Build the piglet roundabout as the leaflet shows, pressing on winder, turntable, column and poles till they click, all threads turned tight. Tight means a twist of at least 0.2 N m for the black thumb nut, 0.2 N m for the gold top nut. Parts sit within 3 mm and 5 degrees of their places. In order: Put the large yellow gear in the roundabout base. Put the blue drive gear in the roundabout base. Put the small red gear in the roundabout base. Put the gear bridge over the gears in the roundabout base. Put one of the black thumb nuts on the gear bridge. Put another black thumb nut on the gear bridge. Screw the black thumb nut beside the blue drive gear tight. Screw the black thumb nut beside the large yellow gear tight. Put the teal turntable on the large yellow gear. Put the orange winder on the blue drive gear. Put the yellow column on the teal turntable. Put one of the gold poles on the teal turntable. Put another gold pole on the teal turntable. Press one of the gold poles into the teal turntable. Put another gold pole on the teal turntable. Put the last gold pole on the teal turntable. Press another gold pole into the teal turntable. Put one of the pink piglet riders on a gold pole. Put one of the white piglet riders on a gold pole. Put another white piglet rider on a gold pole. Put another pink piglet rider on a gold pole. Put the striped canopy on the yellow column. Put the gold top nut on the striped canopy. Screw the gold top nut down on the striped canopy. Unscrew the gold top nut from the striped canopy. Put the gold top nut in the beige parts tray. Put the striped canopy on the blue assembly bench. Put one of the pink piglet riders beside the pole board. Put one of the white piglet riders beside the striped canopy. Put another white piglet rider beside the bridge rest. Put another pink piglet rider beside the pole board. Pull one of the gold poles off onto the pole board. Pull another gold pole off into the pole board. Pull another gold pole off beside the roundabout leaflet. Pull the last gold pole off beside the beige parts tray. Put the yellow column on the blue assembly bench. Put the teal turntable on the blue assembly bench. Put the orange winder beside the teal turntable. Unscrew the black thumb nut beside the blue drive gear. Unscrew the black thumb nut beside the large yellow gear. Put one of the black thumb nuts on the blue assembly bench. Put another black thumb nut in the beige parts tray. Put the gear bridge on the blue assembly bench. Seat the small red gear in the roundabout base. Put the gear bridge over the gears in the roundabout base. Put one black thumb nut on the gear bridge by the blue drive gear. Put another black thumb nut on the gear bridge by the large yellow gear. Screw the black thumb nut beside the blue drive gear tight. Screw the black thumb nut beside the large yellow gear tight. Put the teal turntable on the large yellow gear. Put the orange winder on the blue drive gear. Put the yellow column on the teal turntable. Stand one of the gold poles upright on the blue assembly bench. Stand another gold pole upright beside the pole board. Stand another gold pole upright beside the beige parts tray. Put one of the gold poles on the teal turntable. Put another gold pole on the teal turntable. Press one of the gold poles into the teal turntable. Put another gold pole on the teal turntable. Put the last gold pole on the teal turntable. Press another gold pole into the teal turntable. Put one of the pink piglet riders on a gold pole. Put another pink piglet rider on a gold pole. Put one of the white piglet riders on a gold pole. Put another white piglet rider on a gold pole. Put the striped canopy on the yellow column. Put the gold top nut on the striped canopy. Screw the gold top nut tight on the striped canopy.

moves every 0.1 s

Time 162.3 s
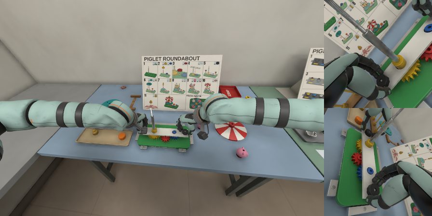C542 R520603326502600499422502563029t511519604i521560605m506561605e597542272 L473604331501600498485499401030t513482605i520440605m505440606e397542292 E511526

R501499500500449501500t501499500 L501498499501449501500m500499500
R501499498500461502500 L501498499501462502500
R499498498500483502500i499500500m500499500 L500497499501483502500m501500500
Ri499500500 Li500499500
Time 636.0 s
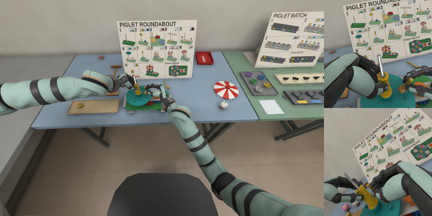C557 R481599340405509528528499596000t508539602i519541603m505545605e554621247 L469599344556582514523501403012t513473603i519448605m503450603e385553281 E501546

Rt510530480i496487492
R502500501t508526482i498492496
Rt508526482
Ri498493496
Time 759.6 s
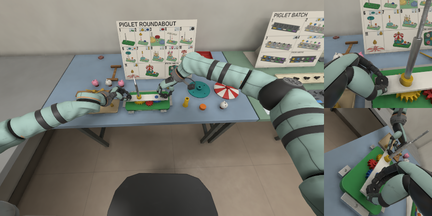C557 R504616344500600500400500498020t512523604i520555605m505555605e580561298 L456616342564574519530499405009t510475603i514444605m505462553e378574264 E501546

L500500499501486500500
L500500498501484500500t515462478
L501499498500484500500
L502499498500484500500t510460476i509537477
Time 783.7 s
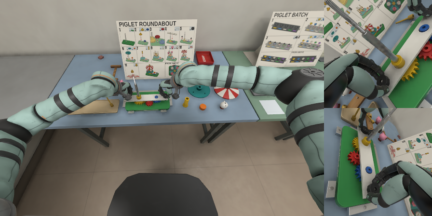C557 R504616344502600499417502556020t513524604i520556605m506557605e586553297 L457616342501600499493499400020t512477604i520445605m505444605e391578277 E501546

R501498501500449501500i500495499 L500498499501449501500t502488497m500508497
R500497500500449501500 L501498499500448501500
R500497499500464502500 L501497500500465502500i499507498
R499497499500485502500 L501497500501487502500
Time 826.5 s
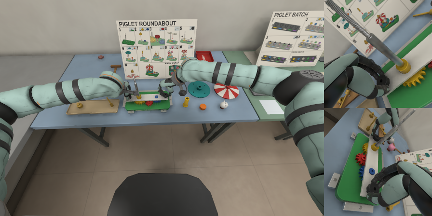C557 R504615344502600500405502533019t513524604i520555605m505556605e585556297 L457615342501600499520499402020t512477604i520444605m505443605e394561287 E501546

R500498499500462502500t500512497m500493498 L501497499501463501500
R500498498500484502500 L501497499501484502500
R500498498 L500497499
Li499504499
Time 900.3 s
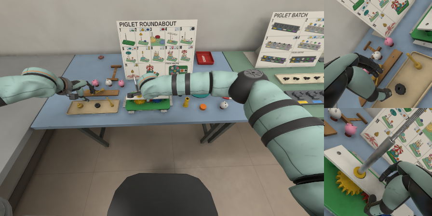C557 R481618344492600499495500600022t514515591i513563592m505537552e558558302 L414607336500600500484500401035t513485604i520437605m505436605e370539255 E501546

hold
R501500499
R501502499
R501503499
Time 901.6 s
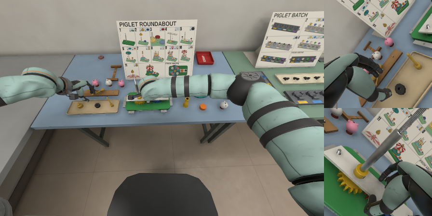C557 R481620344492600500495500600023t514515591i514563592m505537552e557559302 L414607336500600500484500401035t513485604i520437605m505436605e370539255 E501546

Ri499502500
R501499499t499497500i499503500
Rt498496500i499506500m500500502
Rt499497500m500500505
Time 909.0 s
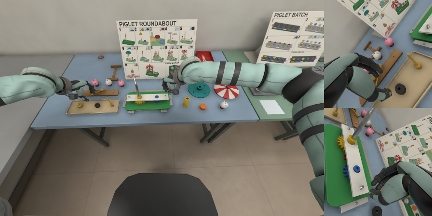C557 R506610346501600501434500575004t514532602i520549604m505549603e589551297 L414607336500600500484500401035t513485604i520437605m505436605e370539255 E501546

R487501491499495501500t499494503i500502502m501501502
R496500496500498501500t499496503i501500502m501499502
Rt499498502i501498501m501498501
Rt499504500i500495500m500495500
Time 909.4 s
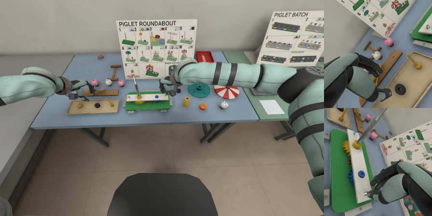C557 R504610344500600500431500573007t513529604i520549606m506548605e586552297 L414606336500600500484500401035t513485604i520437605m505436605e370539255 E501546

R501499499t500505500i500493500m500495500
Rt500505500i500494500m500495500
R501498499500501500500t500498500i500500499m500504500
R506499503500506500500t500491500i500510499m500511500
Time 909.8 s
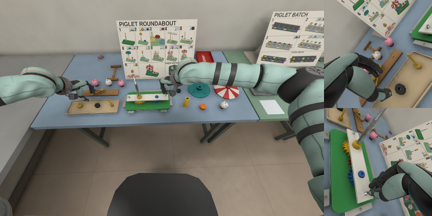C557 R504610345500600500433500574000t513532604i520543605m506546605e586552297 L414606336500600500484500401035t513485604i520437605m505436605e370539255 E501546

R511500508500513500500t500485500i500516501m500516500
R514501510500517500500t500485500i500518500m500515500
R515501511500518500500
R515501511501519500500
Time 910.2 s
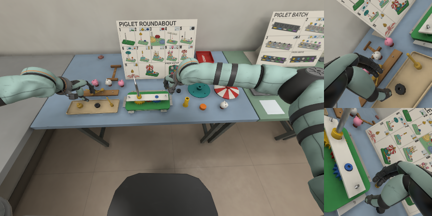C557 R510611350500600500454500589032t513517604i520562605m506562605e587552297 L414606336500600500484500401035t513485604i520437605m505436605e370539255 E501546

R515501511501519500500
R515501511500519500500
R515502511500518500500
R515502511501518500500
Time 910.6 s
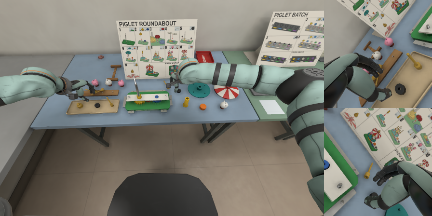C557 R516613355500600500481500598035t513516604i520563605m506563605e586553297 L414606336500600500484500401035t513485604i520437605m505436605e370539255 E501546

R515501511501519500500
R514501511500519499500
R514502510500518499500
R512505508500514500500
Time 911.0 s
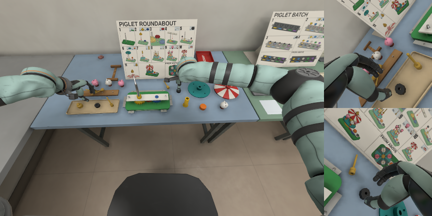C557 R523614360500600500509500600035t513516604i520563605m506563605e584554298 L414606336500600500484500401035t513485604i520437605m505436605e370539255 E501546

R508509505500510500500
R505507502
R502502500501502500500
hold
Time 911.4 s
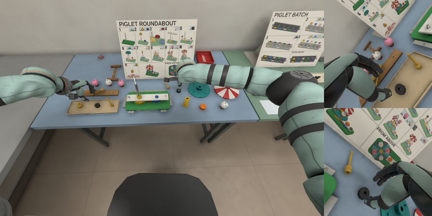C557 R524617362500600500516500599035t513516604i520563605m506563605e582556298 L414606336500600500484500401035t513485604i520437605m505436605e370539255 E501546

hold
R500509499500499500500e496503501
R500519499
R500518498
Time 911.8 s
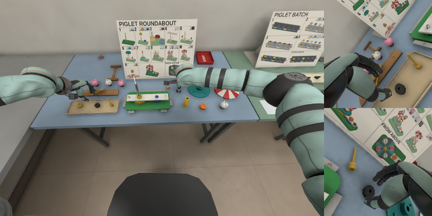C557 R524623362500600500515500599035t513516604i520563605m506563605e581557299 L414606336500600500484500401035t513485604i520437605m505436605e370539255 E501546

R501513499
R501507499
R501501498
hold
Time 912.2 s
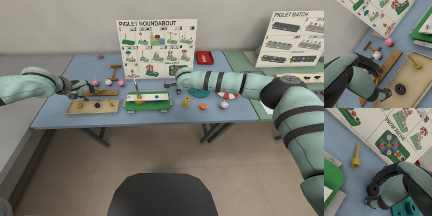C557 R524626361500600500515500599035t513516604i520563605m506563605e581560298 L414606336500600500484500401035t513485604i520437605m505436605e370539255 E501546

hold
Rt500503500i500497500m500497500
Rt500505500i500495500m500495500
Rt500505500m500495500
Rt500505500i500495500m500495500
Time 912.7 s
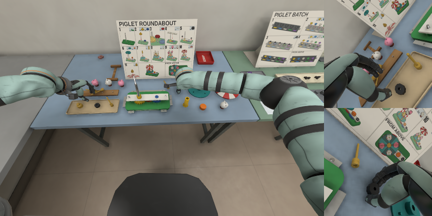C557 R524626361500600500515500599026t513520604i520559605m506558605e581560298 L414606336500600500484500401035t513485604i520437605m505436605e370539255 E501546

Rt500504500i500495500m500495500
Rt500504500i500495500m500495500
Rt500499500i500495500m499500500
Rt500503499i500499500m500498499
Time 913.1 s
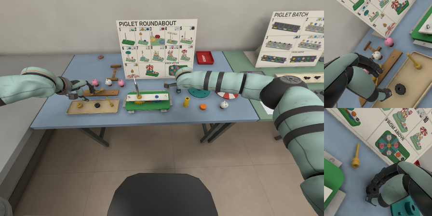C557 R524626361500600500515500599022t513520605i520554606m505556606e581560298 L414606336500600500484500401035t513485604i520437605m505436605e370539255 E501546

Rt500508498i499498499m500497498
Rt501512497i499498499m500495498
R501496499t501509498m500496499
R500485499i500497499
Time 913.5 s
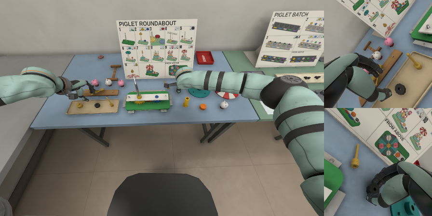C557 R524624361500600500515500599021t513522604i520555605m506556605e581560298 L414606336500600500484500401035t513485604i520437605m505436605e370539254 E501546

R498474497500498500500i500496499m500495499
R494476492500491500500
R488483488500484500500
R485488486500482500500t500509498i499496499
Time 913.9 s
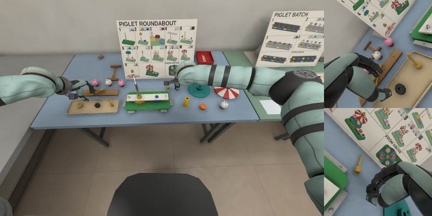C557 R519616358500600500499500600020t513522604i520555605m506556606e584555298 L414606336500600500484500401035t513485604i520437605m505436605e370539255 E501546

R485489485500482500500t500510498
R485490485499482500500m499494498
R485490485499481501500t501511498i499495499
R485490485500481501500
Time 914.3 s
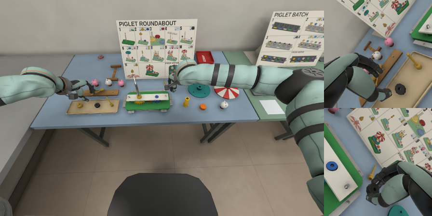C557 R512612352500600500470500596020t513523605i520555605m505556606e586553297 L414606336500600500484500401035t513485604i520437605m505436605e370539255 E501546

R485490485500482500500e501493500
R485490485500482500500
R486490486500483501500
R489497488500486501500
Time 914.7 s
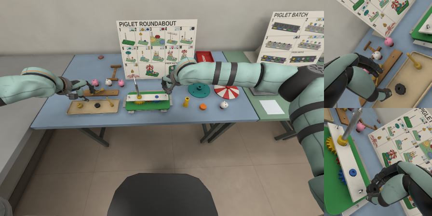C557 R506609346500600501446499584020t513523605i520555605m505556606e586551298 L414607336500600500484500401035t513485604i520437605m505436605e370539255 E501546

R493504492500490500500
R497504496
R500501498
R501499498499500501500
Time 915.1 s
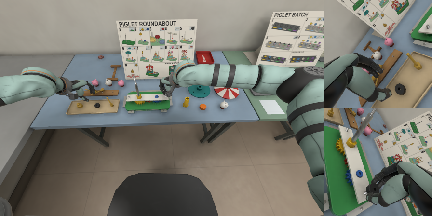C557 R504611344500600500441500581020t513523605i520555605m505556606e586552298 L414607336500600500484500401035t513485604i520437605m505436605e370539255 E501546

hold
hold
R500501499501500500500
R500503499
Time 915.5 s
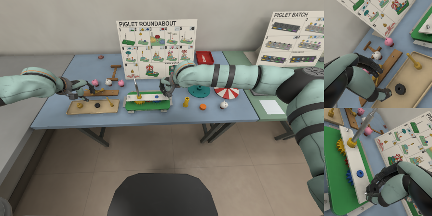C557 R504611345500600501441500581020t513523605i520555605m505556606e586553298 L414607336500600500484500401035t513485604i520437605m505436605e370539255 E501546

R501504499
R501504498
R501504498t500510497
R501503499
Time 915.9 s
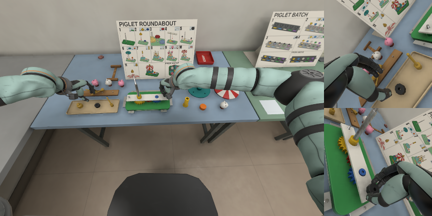C557 R504614344500600501441500581020t513523605i520555605m505556606e586554297 L414606336500600500484500401035t513485604i520437605m505436605e370539255 E501546

R501501499
hold
hold
R501501499
R501502499
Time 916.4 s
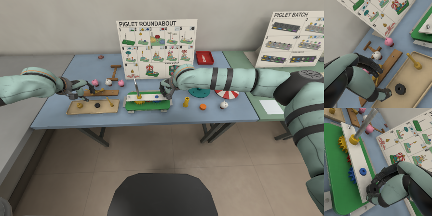C557 R504615344500600501441500581020t513522604i520554605m505555606e586555297 L414607336500600500484500401035t513485604i520437605m505436605e370539255 E501546

R500501499
hold
hold
Rt500509498i500497499m500496498 L501508499
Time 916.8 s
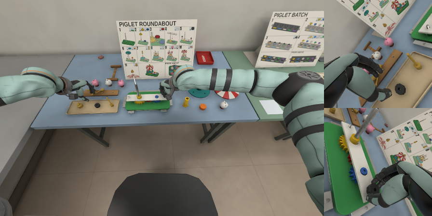C557 R504615345500600501441499581020t513522604i520554605m505555605e585555298 L414607336500600500484500401035t513485604i520437605m505436605e370539255 E501546

R501499499t500503500i500499500m500499500 L500517499
R501498499t500499500i500501500m500501500 L500520500
R501496499t500499500i500501500m500501500 L500519500
R501489499t500498500i500502500m500502500 L501511499
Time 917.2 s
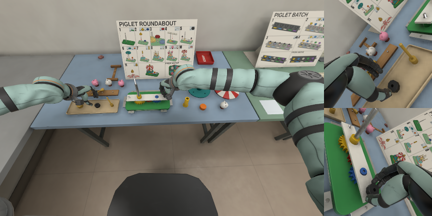C557 R504614344500600500441500581023t513520605i520555605m505556605e586555297 L414616336500600500484500401035t513485604i520437605m505436605e370543256 E501546

R501482499501500500500t500498500i500503500m500503500
R501478498t500496500i500506500m500505500
R501479498t500497500
R501487499
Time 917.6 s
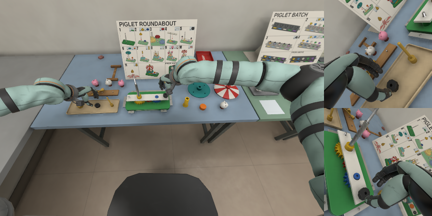C557 R504606344500600501441499581031t512517605i520561605m505561605e586550298 L414616336500600500484500401035t513485604i520437605m505436605e370544257 E501546

hold
hold
hold
L501508498
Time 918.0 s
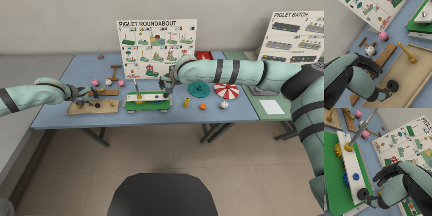C557 R504606344500600501441499581032t512517605i520561605m505561605e586550298 L414617336500600500484500401035t513485604i520437605m505436605e370544257 E501546

L501519498501500501500
Rm501500500 L500519498
L500514499
L501507499
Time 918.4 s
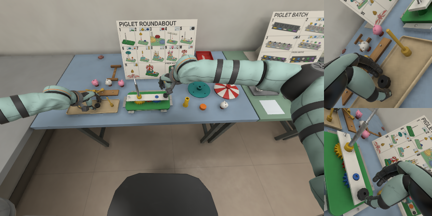C557 R504606344500600501441499581032t512516605i520561605m506561605e587550297 L414625336500600500484500401035t513485604i520437605m505436605e370549258 E501546

hold
hold
Lt500497500i500503500m500503500
Lt500495500i500505500m500505500
Li500505500
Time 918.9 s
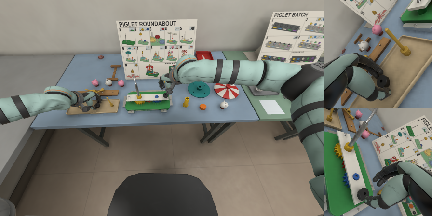C557 R504606344500600501441499581032t512516605i520561605m506561605e586550298 L414625336500600501484501401029t513482604i520440605m505440605e370549258 E501546

Lt500496500i500505500m500505500
Lt500496500i500505500m500505500
Lt500496500i500505500m500505500
Lt500501500i500501500m500505500
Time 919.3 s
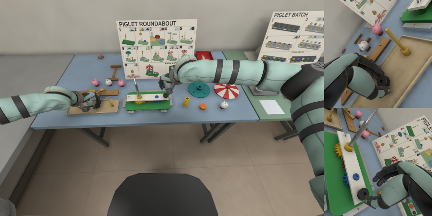C557 R504606344500600501441499581032t512516605i520561605m506561605e586550298 L414625336500600501484501401022t513479605i520444606m505445605e370549258 E501546

Lt500499500i500501500m500501500
Lt500494499i500503499m500501499
Lt501488497i499505498m500502498
L501496499
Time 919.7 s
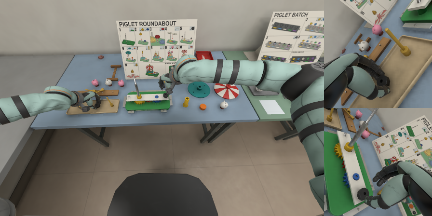C557 R504606344500600501441499581032t512516605i520561605m506561605e586550298 L414625336500600501484500401021t513478604i520445605m506445605e370549258 E501546

L501485499i499506499m500504499
L504474502m500505499
L515476516500502500500
L528483530500503500500i499507498
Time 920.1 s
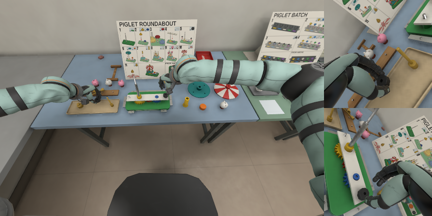C557 R504606344500600501441499581032t512516605i520561605m506561605e587550298 L418617341500600501483501402020t513478604i520445606m506445605e371547260 E501546

L537486533500504500500t501490498
L542487527500504500500t501489498
L546487511501504500500
L549487495501504500500e516503522
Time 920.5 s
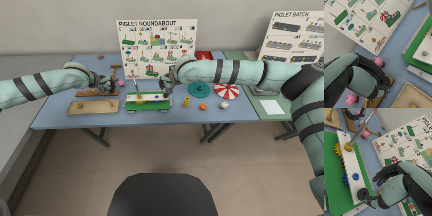C557 R504606344500600501441499581032t512516605i520561605m506561605e586550297 L437612349500600500476500403020t513478605i520445605m506446605e379552273 E501546

L550487486501504500500
L547488484501504500500
L536496487
L524504491500502500500
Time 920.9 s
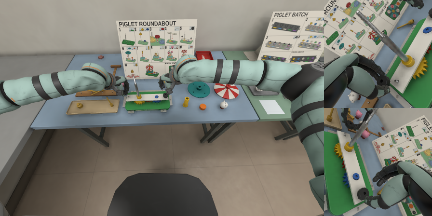C557 R504606344500600501441499581032t512516605i520561605m506561605e586550298 L455609344499600501472501404020t513478605i520445605m506446605e385553281 E501546

L512504495
hold
hold
hold
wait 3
